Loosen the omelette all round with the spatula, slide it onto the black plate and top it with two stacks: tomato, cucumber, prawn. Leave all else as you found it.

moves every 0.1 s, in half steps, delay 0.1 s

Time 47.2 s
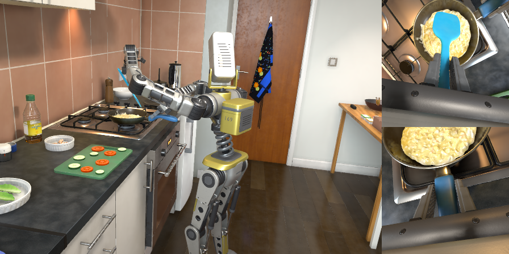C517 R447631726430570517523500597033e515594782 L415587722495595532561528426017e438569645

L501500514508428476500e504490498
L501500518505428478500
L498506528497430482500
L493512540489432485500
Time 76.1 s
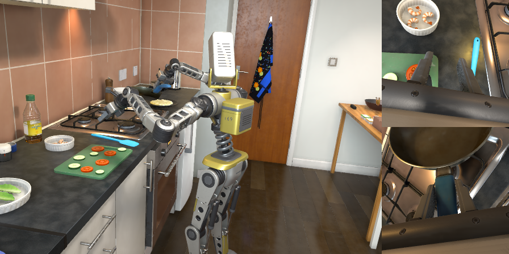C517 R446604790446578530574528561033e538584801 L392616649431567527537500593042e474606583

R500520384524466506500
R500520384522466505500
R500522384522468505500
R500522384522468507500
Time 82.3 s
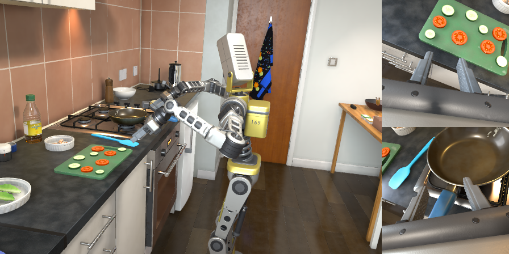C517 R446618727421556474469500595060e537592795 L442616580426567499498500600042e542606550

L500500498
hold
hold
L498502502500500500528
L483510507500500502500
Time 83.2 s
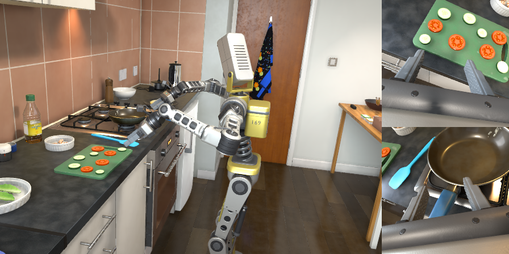C517 R446618727421556474469500595060e537592795 L431623583423564500500500600070e536602550

L411554534501504510500
L416552532499504510500
L426546529499504510500
L442536524501504508500
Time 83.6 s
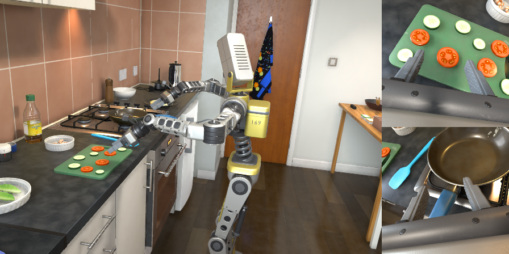C517 R446618727421556474469500595060e537592795 L413634590419559503503500600070e521595554

L457526517502502506500
L477514508
hold
L500498500
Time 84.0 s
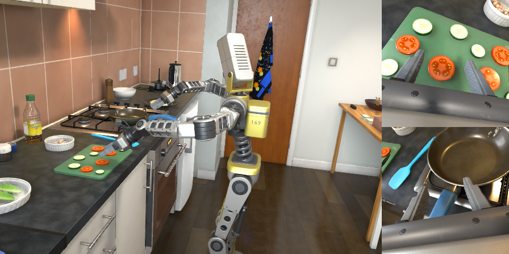C517 R446618727421556474469500595060e537592795 L407637592418556504504500600070e515594556

hold
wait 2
L496510500
L490524501e489494507
L488534501e481492511
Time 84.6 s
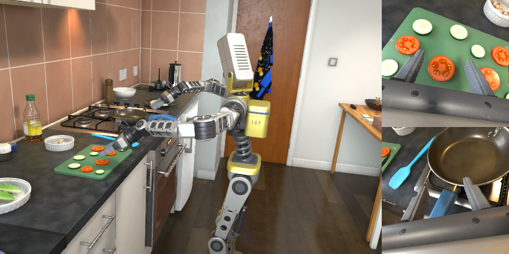C517 R446618727421556474469500595060e537592795 L407639592418556504504500600070e514593557

L488534501e483498509
L492534501e485506507
L496528500e490510505
L498520500
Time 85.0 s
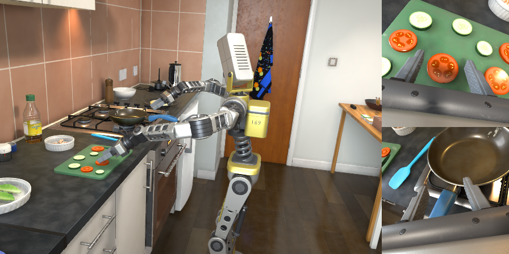C517 R446618727421556474469500595060e537592795 L404646593418556504504500600070e511594559

L500512500
L500506500
L500502500
hold
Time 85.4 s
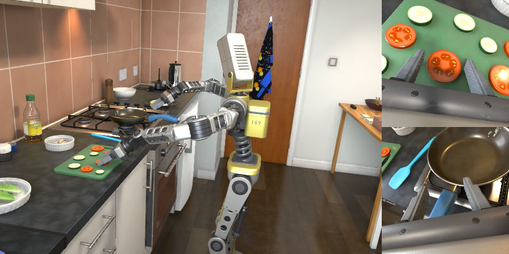C517 R446618727421556474469500595060e537592795 L404648593417556504504500600070e510594559

L500500500498502500484
hold
L500500500500500500500
hold
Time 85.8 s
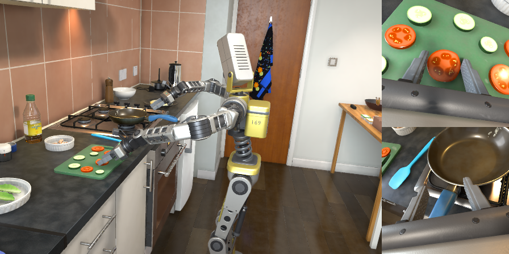C517 R446618727421556474469500595060e537592795 L404648593418556504505500600054e510594559

L500498500
L500492500
L500482500
L500472500
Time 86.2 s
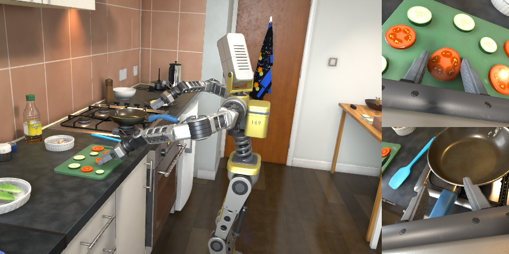C517 R446618727421556474469500595060e537592795 L404647593418556504505500600054e511594559

L500466500
L500468500
L500476500
L500488500
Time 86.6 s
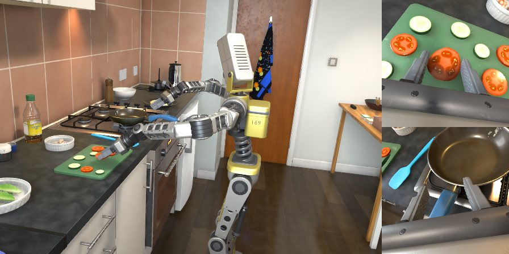C517 R446618727421556474469500595060e537592795 L404641593418556504505500600054e512593558

L500496500
hold
hold
L501484512500506498500
L502468524498514494500
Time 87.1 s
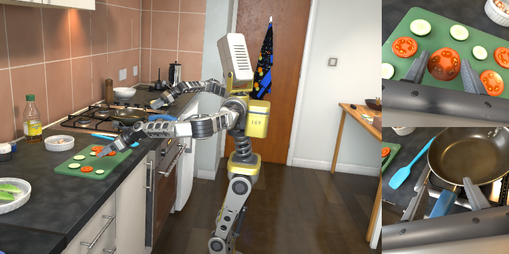C517 R446618727421556474469500595060e537592795 L404639593418557504505500600054e512593558

L503448538495522490500
L505434548493528485500
L504422558493532483500
L506416565493536482500
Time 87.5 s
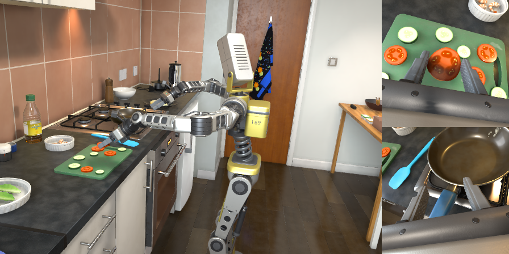C517 R446618727421556474469500595060e537592795 L405627602425564516523503597055e509588560

L508412567493538482500
L510412565493538482500
L510418561493534483500
L508428555495530486500e463456546
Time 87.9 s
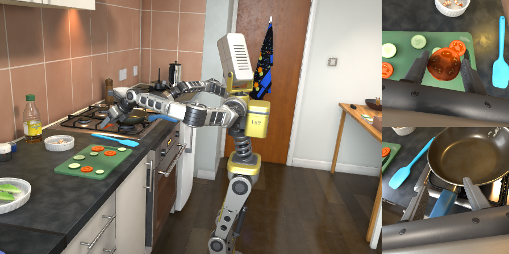C517 R446618727421556474469500595060e537592795 L407608616441574531549502587055e501580568

L505444540497524488500e471462540
L504460528497518492500
L503480514498510496500
L502494504
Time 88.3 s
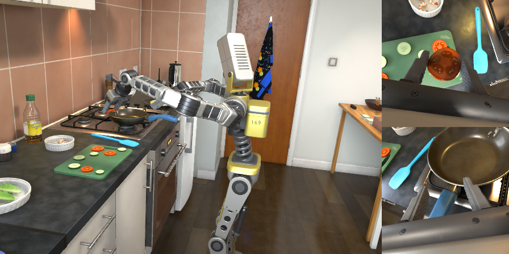C517 R446618727421556474469500595060e537592795 L408597624453580538563500578055e497574574

hold
hold
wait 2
L498502500
hold
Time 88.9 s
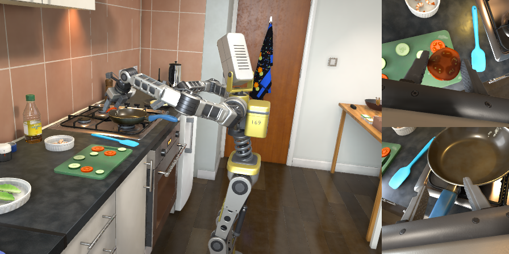C517 R446618727421556474469500595060e537592795 L408597624453580538563500578055e497574574

L498500500
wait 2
B500500499
B500500493
B500500481
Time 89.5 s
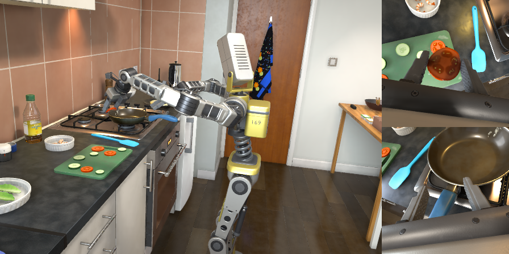C517 R446618727421556475470500595060e538592795 L407597624453580538563500578055e496574575

L500500502 B500500467
R502500504 B500500454
L500500504 B500500444
B500500435
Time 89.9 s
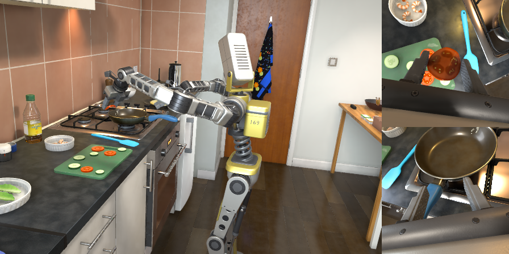C517 R453618742419556484480500598060e555592799 L403597643458580543571500570055e483574586

B500500429
L500500502 B500500427
B500500427
B500500429
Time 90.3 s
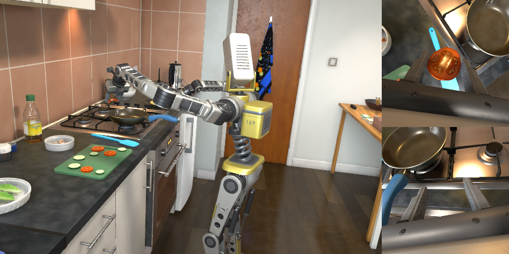C517 R470618766417556501502500600060e582592800 L400597681468580551585500553055e466574608

B500500433
R500500500 B500500441
L500498498 B500500451
B500500463
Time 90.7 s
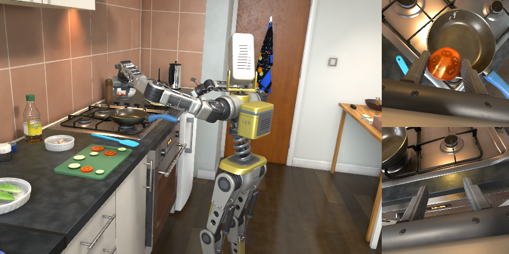C517 R490618784419556517521500598060e605592797 L405597715478580556593500536055e456574629

L498500496 B500500476
R498500498 B500500490
R496500498 L498500496 B503500494
B510500486
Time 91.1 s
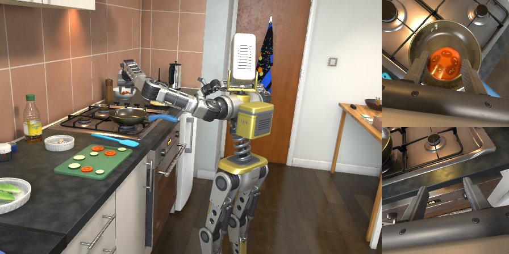C517 R497618789420556522527500596060e610592795 L408597725482580557595500530055e454574635

B517500473
R502504506 L501502508 B524499462
R502502504 L502502506 B530499452
B536498443
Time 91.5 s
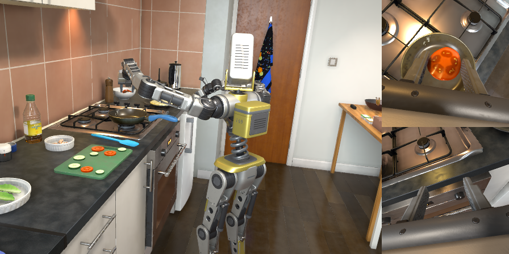C517 R502618802422556529536500593060e617592798 L408597745487580559598500521055e444574655

R500500502 B541498436
L500500504 B544497430
L502500504 B547497425
R502500500 B548496423
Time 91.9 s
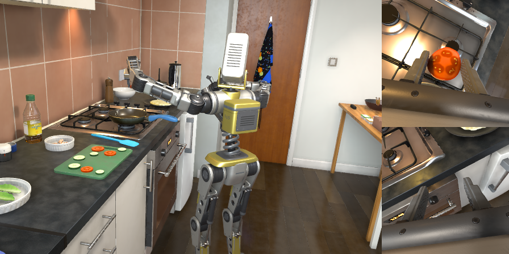C517 R518618828430556544553500585060e631592801 L414597792499580560600500501055e432574698

B549496422
B548496423
B546497426
B543497431
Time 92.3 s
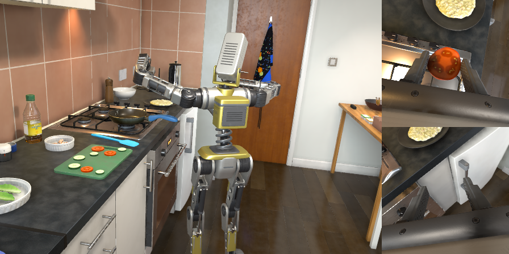C517 R544618854442556559572500570060e647592802 L434597844513580559598500478055e429574748

B540498437
B535498444
L498498498 B529499453
L498498496 B523499464
